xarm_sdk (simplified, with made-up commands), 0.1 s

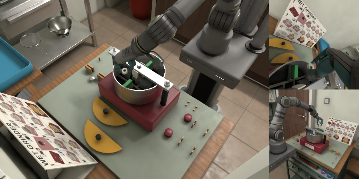R 529 -134 265, -11 -14 -98, 71 -71 3, 10, tips 11 21 105, 13 50 106, 6 37 56. Base. Camera 883 211 828, -45 -38 -81, -64 76 0
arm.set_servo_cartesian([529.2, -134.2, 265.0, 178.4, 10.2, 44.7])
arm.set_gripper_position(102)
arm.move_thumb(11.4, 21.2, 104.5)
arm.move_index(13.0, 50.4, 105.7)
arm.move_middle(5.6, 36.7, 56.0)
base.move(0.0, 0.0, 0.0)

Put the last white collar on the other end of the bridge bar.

arm.set_servo_cartesian([503.2, -202.6, 274.6, 178.2, 10.3, 44.6])
arm.set_gripper_position(1)
arm.move_thumb(12.2, 28.8, 103.5)
arm.move_index(13.9, 43.2, 103.7)
arm.move_middle(5.6, 36.7, 56.2)
